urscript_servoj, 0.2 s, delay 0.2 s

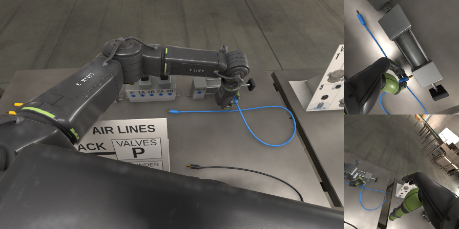R joints 152 68 -99 106 -77 101 -141, 364 -331 485, 0 0 -100, 100 0 0, 96, tips 15 -12 123, 21 106 124, 4 106 125, -13 107 122, -28 104 102. L joints 76 -2 -93 76 -106 72 9, 472 -163 53, 27 -71 -65, 21 -61 76, 9, tips 14 -34 124, 23 -58 126, 6 -59 125, -10 -43 56, -22 -41 51. Torso joints 464. Base. Head 12 62. Camera 86 10 563, 46 10 -88, 21 -98 0
servoj([2.6611, 1.1924, -1.7311, 1.8564, -1.3425, 1.7666, -2.4679]) # right
rq_move(0) # right
set_thumb([0.015, -0.012, 0.123]) # right
set_index([0.021, 0.106, 0.124]) # right
set_middle([0.004, 0.106, 0.125]) # right
set_ring([-0.013, 0.107, 0.122]) # right
set_little([-0.028, 0.104, 0.102]) # right
servoj([1.3250, -0.0286, -1.6200, 1.3222, -1.8515, 1.2503, 0.1590]) # left
rq_move(231) # left
set_thumb([0.014, -0.034, 0.124]) # left
set_index([0.023, -0.058, 0.126]) # left
set_middle([0.006, -0.059, 0.125]) # left
set_ring([-0.010, -0.043, 0.056]) # left
set_little([-0.022, -0.041, 0.051]) # left
set_torso([0.464])
set_base([0.000, 0.000, 0.0000])
set_head([0.2088, 1.0818])

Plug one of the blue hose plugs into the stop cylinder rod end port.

servoj([1.3257, -0.0300, -1.6023, 1.2744, -1.8179, 1.2574, 0.1199]) # left
rq_move(255) # left
set_thumb([0.016, -0.053, 0.117]) # left
set_index([0.021, -0.047, 0.122]) # left
set_middle([0.006, -0.049, 0.120]) # left
set_ring([-0.010, -0.043, 0.055]) # left
set_little([-0.021, -0.041, 0.052]) # left
set_base([0.000, 0.000, -0.0001])
